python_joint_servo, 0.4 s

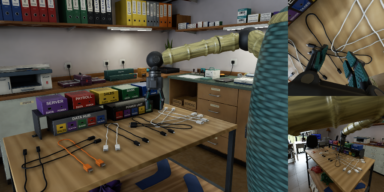R joints 119 62 55 108 107 76 -73, 683 -363 97, -5 12 -99, -93 -38 0, 58. Torso joints 609. Base. Camera 132 565 398, 54 -81 -23, -84 -55 -2
arm.servo_j([2.080, 1.090, 0.967, 1.887, 1.874, 1.329, -1.276])
arm.gripper.move(0.058)
torso.move(0.609)
base.move(0.000, 0.000, 0.000)

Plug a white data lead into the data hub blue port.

arm.servo_j([2.052, 1.124, 0.937, 1.718, 1.886, 1.324, -1.324])
